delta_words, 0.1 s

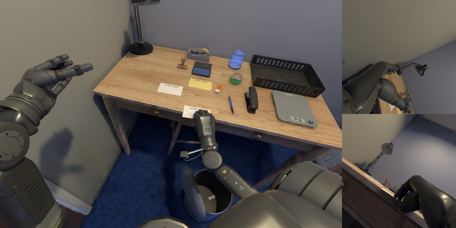R 144 545 458, -8 50 86, -5 -87 50, 3, tips 15 35 125, 21 53 126, 4 53 126, -12 55 122, -28 55 110. L -215 212 329, 62 -4 79, 76 -23 -61, 96, tips 15 12 123, 21 -106 124, 4 -106 125, -13 -107 122, -28 -104 102. Camera 1312, 4 76 65, 100 -5 0

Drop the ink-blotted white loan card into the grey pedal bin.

R right 0 close 3t500506500i500498499m500498500r500497500l500498500 L right 0 tipaway 0
